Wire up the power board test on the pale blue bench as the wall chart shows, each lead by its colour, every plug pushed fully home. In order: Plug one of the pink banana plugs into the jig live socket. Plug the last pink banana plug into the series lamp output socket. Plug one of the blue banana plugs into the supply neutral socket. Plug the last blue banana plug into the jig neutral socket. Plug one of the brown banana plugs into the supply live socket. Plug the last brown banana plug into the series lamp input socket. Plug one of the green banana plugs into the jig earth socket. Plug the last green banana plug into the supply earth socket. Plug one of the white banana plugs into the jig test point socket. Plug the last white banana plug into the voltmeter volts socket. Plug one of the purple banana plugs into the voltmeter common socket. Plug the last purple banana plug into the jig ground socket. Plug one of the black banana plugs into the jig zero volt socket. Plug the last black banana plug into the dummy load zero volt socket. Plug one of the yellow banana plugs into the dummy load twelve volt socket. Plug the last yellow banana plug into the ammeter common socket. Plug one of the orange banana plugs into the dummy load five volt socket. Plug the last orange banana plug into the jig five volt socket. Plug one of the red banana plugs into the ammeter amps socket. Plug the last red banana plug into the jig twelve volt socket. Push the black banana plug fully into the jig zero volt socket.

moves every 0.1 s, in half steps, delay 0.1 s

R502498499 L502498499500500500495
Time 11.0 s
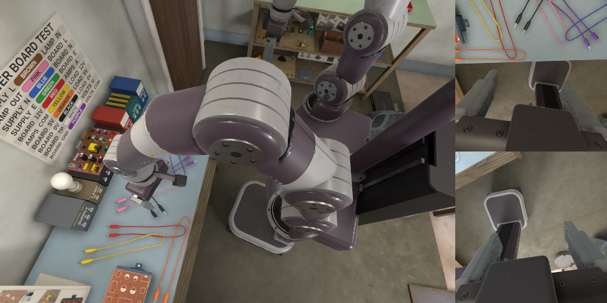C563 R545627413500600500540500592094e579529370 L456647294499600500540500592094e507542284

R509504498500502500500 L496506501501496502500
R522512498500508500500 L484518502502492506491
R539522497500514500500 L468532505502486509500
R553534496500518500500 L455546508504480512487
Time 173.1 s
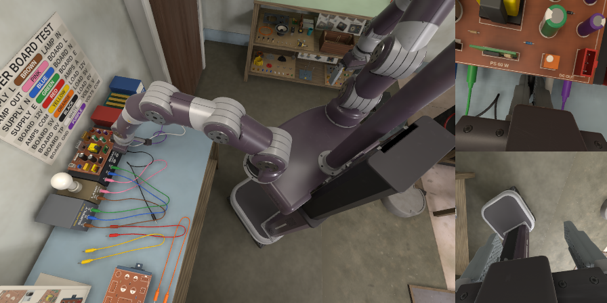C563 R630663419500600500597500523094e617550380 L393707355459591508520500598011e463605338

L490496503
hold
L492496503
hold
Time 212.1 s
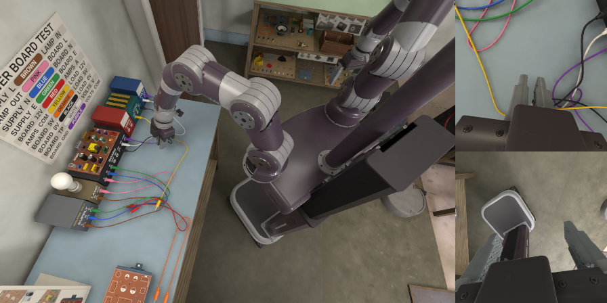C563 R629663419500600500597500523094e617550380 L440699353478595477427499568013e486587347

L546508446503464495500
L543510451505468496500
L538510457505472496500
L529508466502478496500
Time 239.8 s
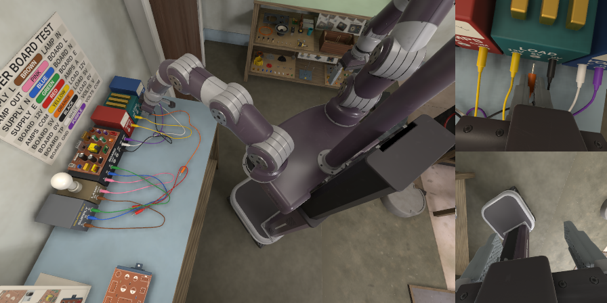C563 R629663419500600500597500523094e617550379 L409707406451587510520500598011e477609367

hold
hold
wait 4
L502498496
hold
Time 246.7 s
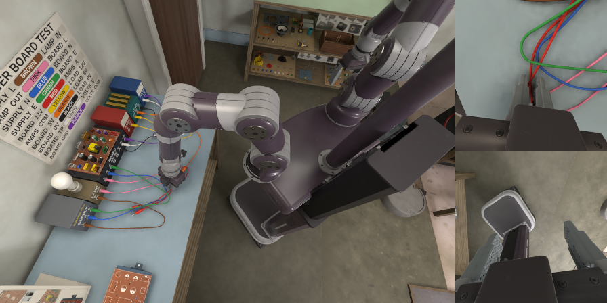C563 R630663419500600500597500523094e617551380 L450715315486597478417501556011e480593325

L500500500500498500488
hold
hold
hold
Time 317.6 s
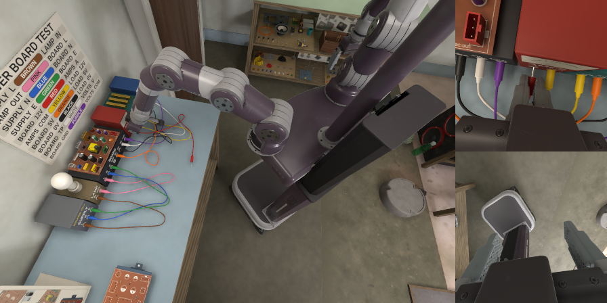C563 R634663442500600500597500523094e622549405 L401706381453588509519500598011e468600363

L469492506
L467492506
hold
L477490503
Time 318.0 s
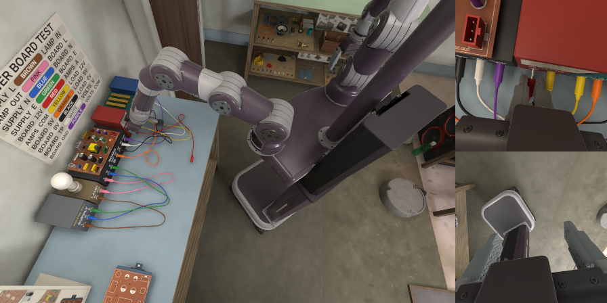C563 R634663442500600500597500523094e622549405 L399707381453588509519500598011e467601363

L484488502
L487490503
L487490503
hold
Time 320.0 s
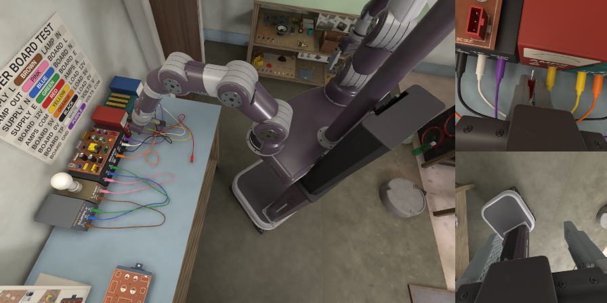C563 R633663442500600500597500523094e622549405 L402706380451587510519500598011e473604361

L496498501498500491500
L496500501497500487500
L495500504
L492498503500500497500
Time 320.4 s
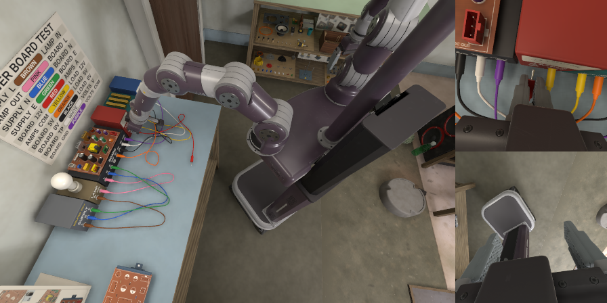C563 R633663442500600500597500523094e622548405 L400707381457590508519500598011e470603362

L493496501
L492496499
L490496500
L487496503
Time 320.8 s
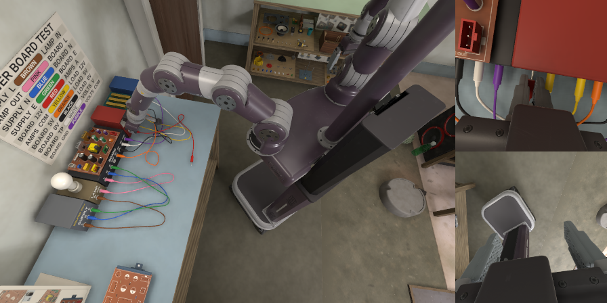C563 R634663442500600500597500523094e622548405 L399707381457590508519500598011e469604362

L487498503
L485498504
L485498504
L481498505
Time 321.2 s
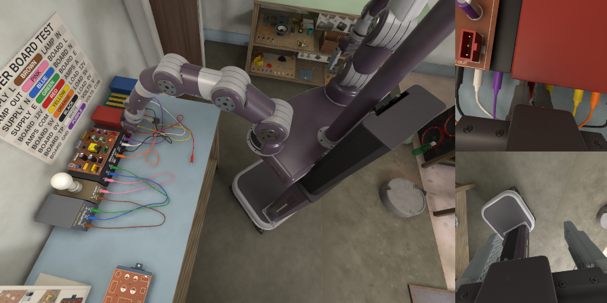C563 R634663442500600500597500523094e622548405 L397707381458591508519500598011e468605363

L477498506
hold
L496504501500500500500
L496500501501500504500
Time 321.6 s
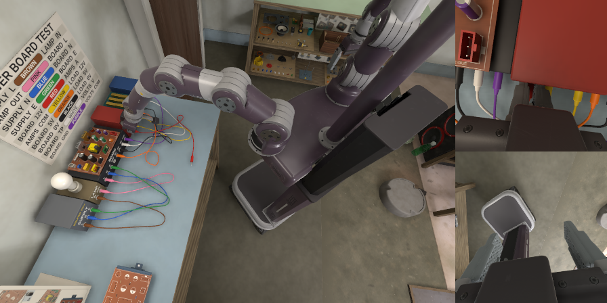C563 R634663442500600500597500523094e622548405 L397706381459591508519500598011e468606363

hold
hold
L494500502
hold
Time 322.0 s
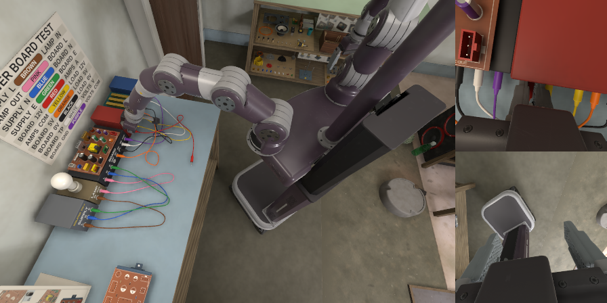C563 R634663442500600500597500523094e622548405 L397707381458590508519500598011e468605363

L494500502501502502500
L494498502
L494498502501502502515
L494498502501500502506
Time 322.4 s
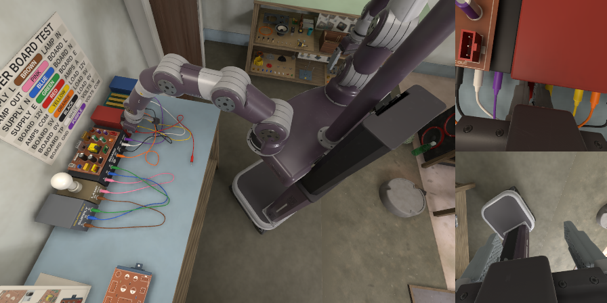C563 R634663442500600500597500523094e622548405 L397707381458590509520500598016e468605363

hold
hold
L495500504501502504500
L501500502502500512500
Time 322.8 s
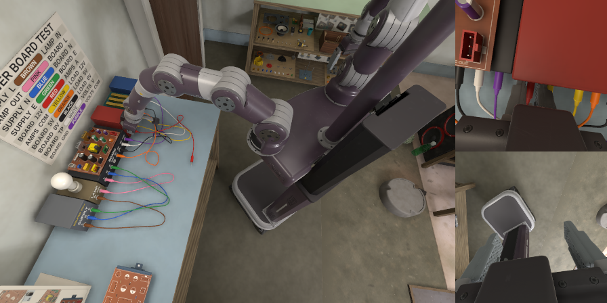C563 R634663442500600500597500523094e622548405 L397706381458590508519500598017e468605362

L512498498504500518500
L514498499504502512500
L512498498
hold
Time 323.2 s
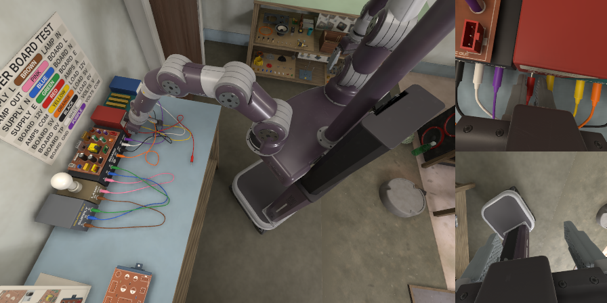C563 R633663442500600500597500523094e622548405 L399706381450586510520499598017e472605362

hold
hold
L503498500500500500483
hold
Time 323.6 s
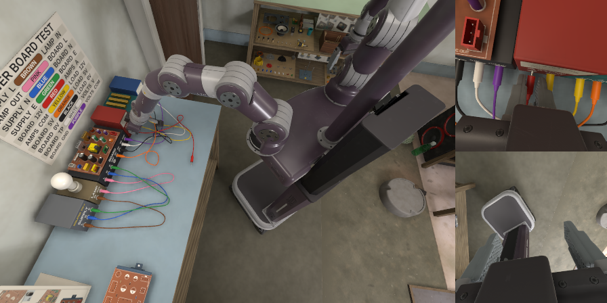C563 R633663442500600500597500523094e622548405 L399707381450586510520499598017e472605362

hold
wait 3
L502496499
L497496500
L490496500498498501500
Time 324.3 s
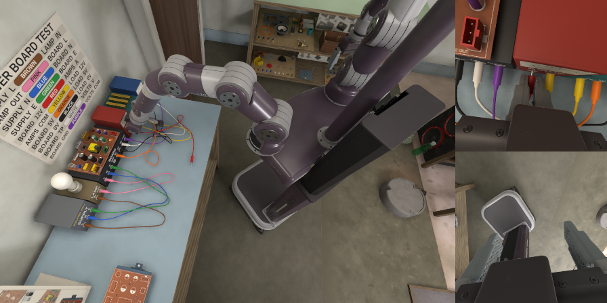C563 R633663442500600500597500523094e622548405 L399707381451586510520499598011e472605362

L487496500
L484496502
L486496501501500502500
L493496501
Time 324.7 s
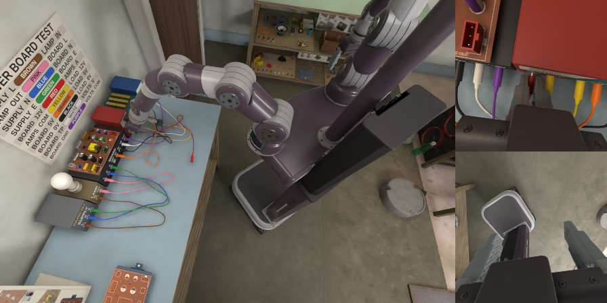C563 R634663442500600500597500523094e622548405 L398707381452587509519500598011e471605362

L497498500
hold
hold
L500496500
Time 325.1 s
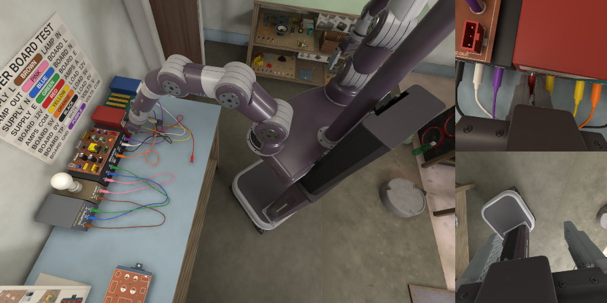C563 R634663442500600500597500523094e622548405 L398707381451587509519500598011e471605362

L502498499501500502514
L502498499500500500506
hold
L503496500
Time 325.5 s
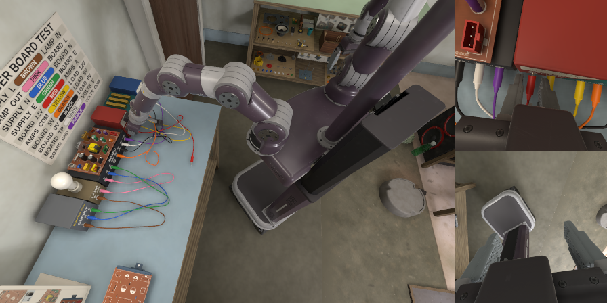C563 R633663442500600500597500523094e622548405 L398707381451587509519500598017e471605362

hold
L506498498
L509498498
hold
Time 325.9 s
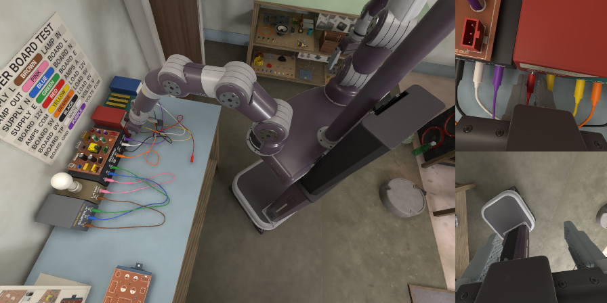C563 R633663442500600500597500523094e622548405 L399707381451587509519500598017e472605362

L504498499
hold
L502498499500500503483
hold
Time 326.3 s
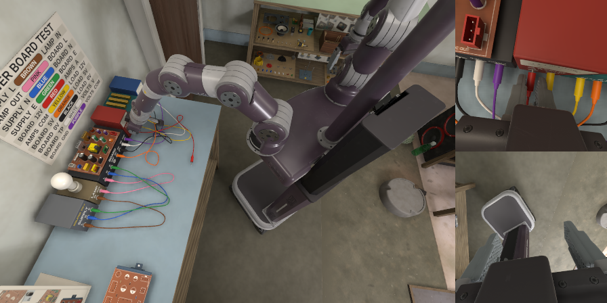C563 R633663442500600500597500523094e622548405 L399707381450586509519500598011e473605362

hold
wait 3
L500496500
L496496501
L491496502
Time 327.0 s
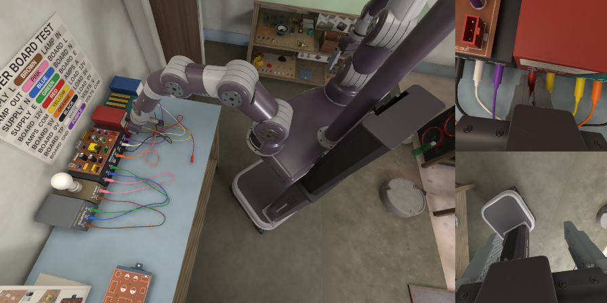C563 R634663442500600500597500523094e622548405 L399707381451586509519500598011e473605362

L486496501
L481496502501500502500
hold
L490496500501500502500
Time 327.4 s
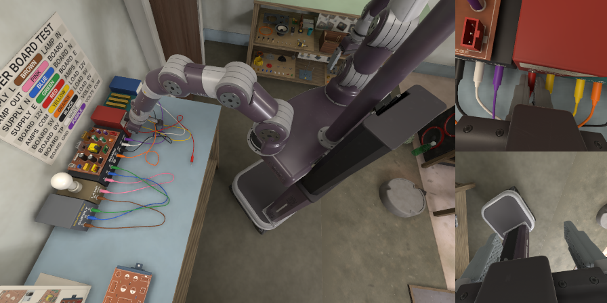C563 R634663442500600500597500523094e622548405 L398707381451587509519500598011e471605362

L497496500
hold
hold
L500496500501500502514
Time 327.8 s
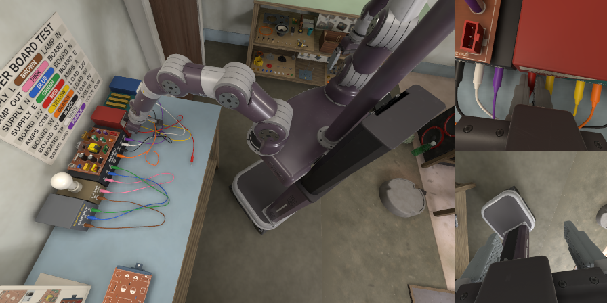C563 R633663442500600500597500523094e622548405 L398707381451587509519500598011e471605362

L502494499501500502508
L506480498500498503500
L515468496
L528462490500490500500
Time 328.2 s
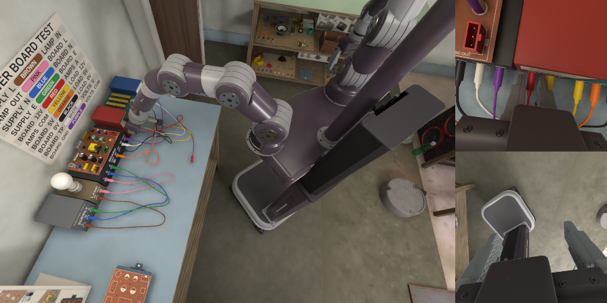C563 R633663442500600500597500523094e622548405 L399703381450586509518500598019e474602362

L540466483500480500500
L546476481500472500500
L548488480500468500500
L548496477499466498500
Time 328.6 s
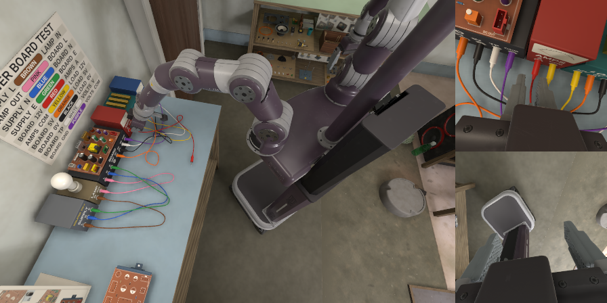C563 R634663442500600500597500523094e622548405 L409698377449586500499500600019e485600361

L548500477499466498505
L548502477499466496500
L548502477499466496500
L549500479499466496497
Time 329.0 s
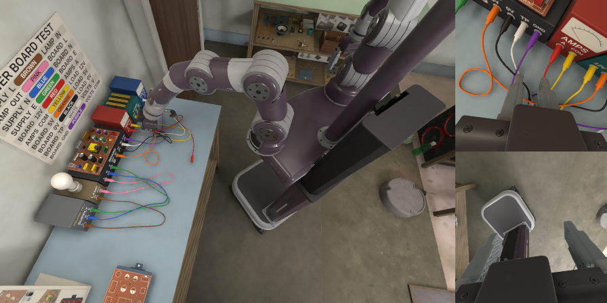C563 R633663442500600500597500523094e622548405 L418698373452587489477500597024e493600361

L549500479499466496500
L549500479499464498500
L548500477497464500500
L547500478498464501500e517494505
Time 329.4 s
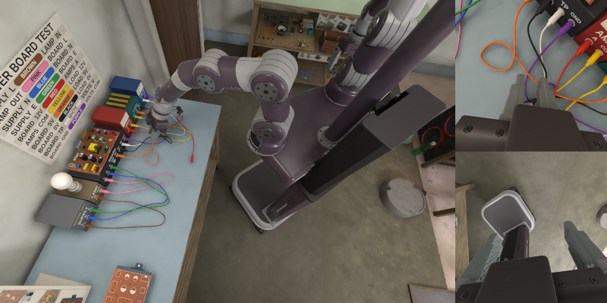C563 R633663442500600500597500523094e622548405 L428698368458588476452500588021e498599361

Re500496503 L549500479500464503500e509488508
Re500500500 L551500477500464503500e507484509
L549500479498464501504e508490507
Re499500498 L549500479497464500500e507492505
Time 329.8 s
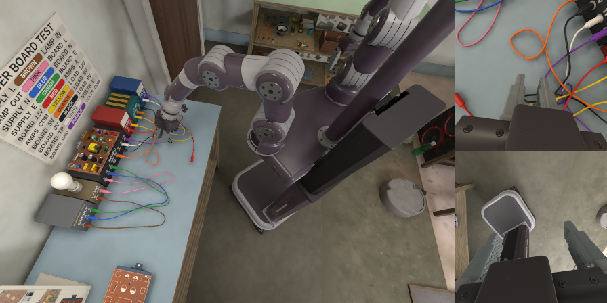C563 R634663442500600500597500523094e622548406 L440698363465587464428499569024e500596362

L549500479500466500500e508494504
Re500500500 L549500479500466500500e504490505
Re499500498 L551502480499464498500e498490507
L551504480499464498500e502496503
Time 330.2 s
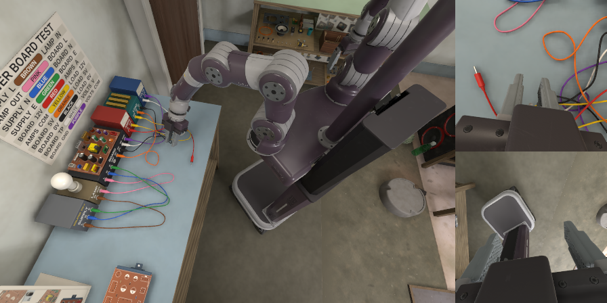C563 R634663442500600500597500523094e622548405 L449699359474587457414499551025e502594363

Re499500498 L551506480500466500503e503496500
L551506480500466500500
L549508481499466498495
Re500502500 L546512484499470498500e492498503
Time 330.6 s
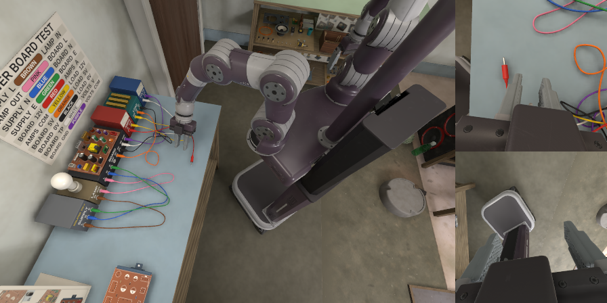C563 R634663442500600500597500523094e622548405 L460700355486586452404499526027e503594363

L540512486502474499500
L530510489502480499500
L519506492500486500500
L512502496
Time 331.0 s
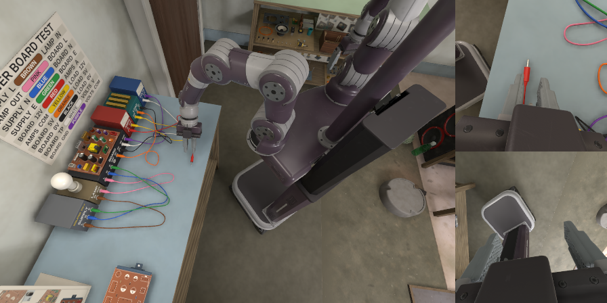C563 R634663442500600500597500523094e622548405 L468703352495587450400499509023e502594363

hold
L502500499
hold
hold
hold
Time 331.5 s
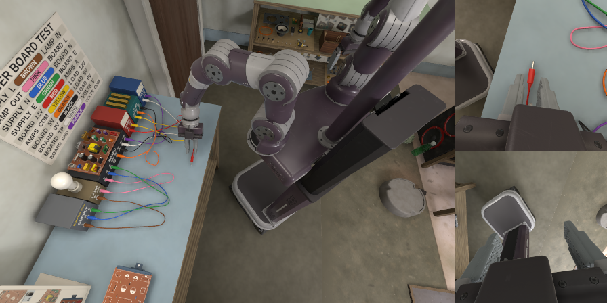C563 R634663442500600500597500523094e622548405 L469703352496587450400499507023e502594363

hold
L499500498
hold
L500498500
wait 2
L499512496500498500500
L498524491
